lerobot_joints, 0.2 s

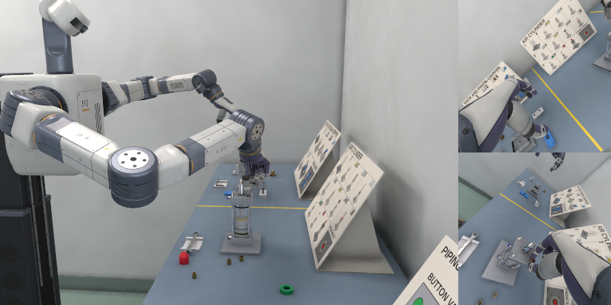R joints 68 26 -62 84 85 -73 -30, 582 -25 175, 0 -2 -100, 17 98 -2, 0, tips 15 37 124, 17 57 125, 6 44 70, -10 40 61, -21 39 55. L joints 121 84 -113 117 81 -62 26, 500 371 273, 0 0 -100, -98 17 0, 72, tips 15 -4 124, 23 -90 126, 6 -90 125, -10 -40 66, -21 -39 59. Torso joints 710. Base. Camera 629 -1146 517, -9 98 -20, 100 9 -1
{"right_j1.pos": 67.9, "right_j2.pos": 25.6, "right_j3.pos": -62.5, "right_j4.pos": 83.6, "right_j5.pos": 85.3, "right_j6.pos": -72.5, "right_j7.pos": -30.3, "right_grip.pos": 0, "right_thumb_x.pos": 14.6, "right_thumb_y.pos": 36.8, "right_thumb_z.pos": 123.8, "right_index_x.pos": 16.9, "right_index_y.pos": 56.8, "right_index_z.pos": 124.8, "right_middle_x.pos": 6.5, "right_middle_y.pos": 43.9, "right_middle_z.pos": 69.7, "right_ring_x.pos": -9.6, "right_ring_y.pos": 40.2, "right_ring_z.pos": 61.2, "right_little_x.pos": -20.6, "right_little_y.pos": 39.2, "right_little_z.pos": 55.3, "left_j1.pos": 121.0, "left_j2.pos": 83.7, "left_j3.pos": -112.6, "left_j4.pos": 117.2, "left_j5.pos": 81.0, "left_j6.pos": -61.9, "left_j7.pos": 26.4, "left_grip.pos": 75, "left_thumb_x.pos": 14.9, "left_thumb_y.pos": -3.5, "left_thumb_z.pos": 124.4, "left_index_x.pos": 23.3, "left_index_y.pos": -90.2, "left_index_z.pos": 125.6, "left_middle_x.pos": 5.8, "left_middle_y.pos": -90.3, "left_middle_z.pos": 125.4, "left_ring_x.pos": -9.6, "left_ring_y.pos": -39.7, "left_ring_z.pos": 66.3, "left_little_x.pos": -21.0, "left_little_y.pos": -38.6, "left_little_z.pos": 59.2, "t1.pos": 710.5, "forward.pos": 0.0, "left.pos": 0.0, "turn_left.pos": 0.0}

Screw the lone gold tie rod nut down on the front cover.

{"right_j1.pos": 66.7, "right_j2.pos": 28.8, "right_j3.pos": -64.8, "right_j4.pos": 95.2, "right_j5.pos": 65.5, "right_j6.pos": -68.2, "right_j7.pos": 7.7, "right_grip.pos": 0, "right_thumb_x.pos": 16.2, "right_thumb_y.pos": 47.2, "right_thumb_z.pos": 120.3, "right_index_x.pos": 18.2, "right_index_y.pos": 46.9, "right_index_z.pos": 121.1, "right_middle_x.pos": 6.5, "right_middle_y.pos": 43.9, "right_middle_z.pos": 66.7, "right_ring_x.pos": -9.6, "right_ring_y.pos": 40.2, "right_ring_z.pos": 58.2, "right_little_x.pos": -20.6, "right_little_y.pos": 39.3, "right_little_z.pos": 53.3, "left_j1.pos": 121.0, "left_j2.pos": 83.7, "left_j3.pos": -112.7, "left_j4.pos": 117.2, "left_j5.pos": 81.0, "left_j6.pos": -61.8, "left_j7.pos": 26.4, "left_grip.pos": 75, "left_thumb_x.pos": 14.9, "left_thumb_y.pos": -3.8, "left_thumb_z.pos": 124.4, "left_index_x.pos": 23.3, "left_index_y.pos": -90.2, "left_index_z.pos": 125.7, "left_middle_x.pos": 5.8, "left_middle_y.pos": -91.0, "left_middle_z.pos": 125.4, "left_ring_x.pos": -9.6, "left_ring_y.pos": -39.8, "left_ring_z.pos": 66.5, "left_little_x.pos": -20.9, "left_little_y.pos": -39.0, "left_little_z.pos": 58.4, "t1.pos": 710.5, "forward.pos": 0.0, "left.pos": 0.0, "turn_left.pos": 0.0}
